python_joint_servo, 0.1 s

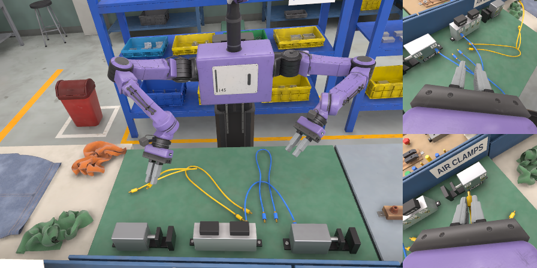R joints 129 54 45 111 38 74 68, 609 -322 185, 64 -29 -71, -40 -91 0, 12. L joints 84 80 99 124 89 49 -27, 509 188 209, 47 -63 -62, -80 -60 0, 23. Torso joints 762. Base. Camera 1293 -40 972, -76 -9 -64, -4 99 -9
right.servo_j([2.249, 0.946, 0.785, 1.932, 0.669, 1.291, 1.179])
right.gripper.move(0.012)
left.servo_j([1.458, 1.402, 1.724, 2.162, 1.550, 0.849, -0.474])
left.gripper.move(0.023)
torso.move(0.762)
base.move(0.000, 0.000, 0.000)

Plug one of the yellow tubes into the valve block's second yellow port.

right.servo_j([2.217, 0.914, 0.838, 1.961, 0.751, 1.182, 1.098])
right.gripper.move(0.000)
left.servo_j([1.457, 1.403, 1.724, 2.161, 1.551, 0.849, -0.475])
